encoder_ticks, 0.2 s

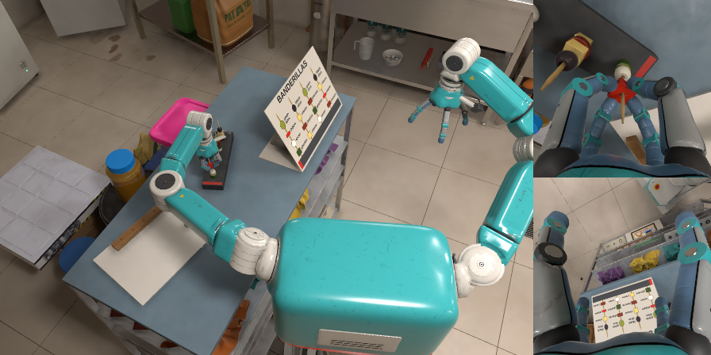R joints 116 55 -69 78 -62 115 146, 440 -205 435, 0 0 -100, 0 100 0, 126, tips 0 -73 123, 72 0 123, 0 72 123, -72 0 123. L joints 60 74 -56 73 -90 89 -90, 506 512 106, 1 -1 -100, -19 -98 1, 19, tips 0 17 123, 16 0 123, 0 -16 123, -16 0 123. Torso joints 482. Base. Camera -491 124 1313, 61 11 -78, 12 -99 -5
3366,2679,1268,2935,1340,3360,3710,126,0,-73,123,72,0,123,0,72,123,-72,0,123,2735,2890,1415,2874,1020,3059,1023,19,0,17,123,16,0,123,0,-16,123,-16,0,123,482,0,0,2048

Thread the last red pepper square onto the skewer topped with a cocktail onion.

3366,2678,1268,2934,1340,3361,3710,126,0,-73,123,72,0,123,0,72,123,-72,0,123,2725,2882,1395,2868,1020,3028,1021,18,0,18,123,17,0,123,0,-17,123,-17,0,123,482,0,0,2048
